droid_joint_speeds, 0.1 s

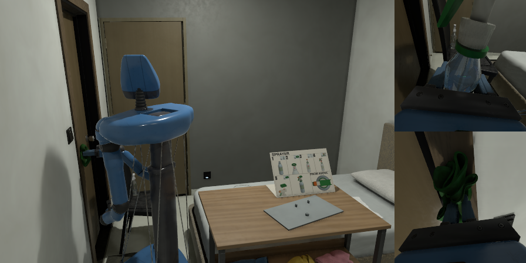R joints -42 3 137 14 -50 -9, 429 149 1101, 61 79 2, -79 61 -1, 13. L joints -12 -16 73 105 -51 54, 356 -18 634, 47 -87 -18, -88 -47 -1, 56. Torso joints 572. Base. Camera -1222 1196 1735, 55 -79 -27, -82 -57 -2

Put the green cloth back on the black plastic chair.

[0.00, -0.02, 0.02, 0.00, -0.01, 0.00, 0.92, 0.00, 0.00, 0.00, 0.00, 0.00, 0.00, 0.51, 0.000, 0.000, 0.000, 0.00]
